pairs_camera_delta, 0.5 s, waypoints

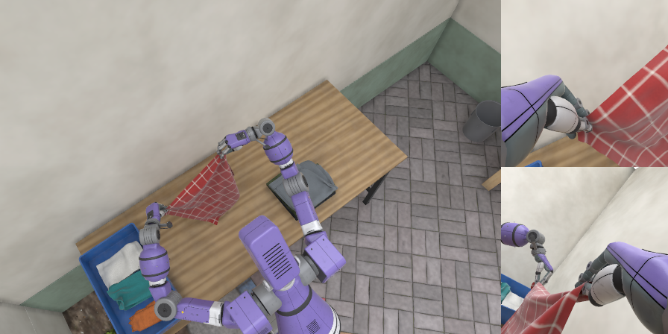R -118 -53 1638, -62 53 58, -68 1 -73, 0, tips 14 57 118, 23 56 126, 4 57 127, -13 48 122. L -385 196 1721, 29 8 95, 50 84 -22, 0, tips 15 -47 125, 22 -54 127, 3 -45 125, -13 -47 122. Base. Camera 1983, -5 -43 -90

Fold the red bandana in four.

R: position x=-6 y=-25 z=+38 rotation rx=-2.4 ry=-0.9 rz=+9.0 thumb thumb_x=+5 thumb_y=+20 thumb_z=-13 index index_x=-4 index_y=-24 index_z=-12 middle middle_x=+0 middle_y=-14 middle_z=-8 ring ring_x=+0 ring_y=+1 ring_z=+0 | L: position x=-30 y=-39 z=-49 rotation rx=-2.0 ry=-12.5 rz=+1.6 thumb thumb_x=+6 thumb_y=-41 thumb_z=-24 index index_x=-4 index_y=+30 index_z=-14 middle middle_x=+2 middle_y=+10 middle_z=-6 ring ring_x=+0 ring_y=+0 ring_z=+0 | base forward=+0 left=+0 turn_left=+0.0
